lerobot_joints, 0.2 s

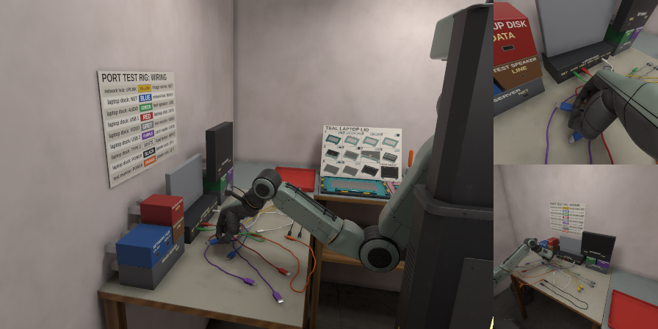R joints -87 16 106 -12 -86 60, 124 608 35, -33 29 -90, 83 54 -13, 0, tips 22 45 129, 25 63 131, 8 53 79, -13 50 71. Torso joints 565. Base. Camera -743 310 545, 94 23 -27, 24 -97 1
{"j1.pos": -86.7, "j2.pos": 16.2, "j3.pos": 105.8, "j4.pos": -11.8, "j5.pos": -86.4, "j6.pos": 60.3, "grip.pos": 0, "thumb_x.pos": 22.3, "thumb_y.pos": 44.6, "thumb_z.pos": 129.4, "index_x.pos": 25.0, "index_y.pos": 63.1, "index_z.pos": 131.0, "middle_x.pos": 8.3, "middle_y.pos": 52.8, "middle_z.pos": 79.2, "ring_x.pos": -13.3, "ring_y.pos": 50.0, "ring_z.pos": 70.8, "t1.pos": 565.1, "forward.pos": 0.0, "left.pos": 0.0, "turn_left.pos": 0.0}

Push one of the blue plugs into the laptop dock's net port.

{"j1.pos": -86.6, "j2.pos": 16.5, "j3.pos": 105.7, "j4.pos": -11.9, "j5.pos": -86.6, "j6.pos": 60.4, "grip.pos": 0, "thumb_x.pos": 22.6, "thumb_y.pos": 49.5, "thumb_z.pos": 126.7, "index_x.pos": 26.3, "index_y.pos": 58.4, "index_z.pos": 128.6, "middle_x.pos": 8.2, "middle_y.pos": 52.8, "middle_z.pos": 79.5, "ring_x.pos": -13.4, "ring_y.pos": 49.9, "ring_z.pos": 70.7, "t1.pos": 565.2, "forward.pos": 0.0, "left.pos": 0.0, "turn_left.pos": 0.0}
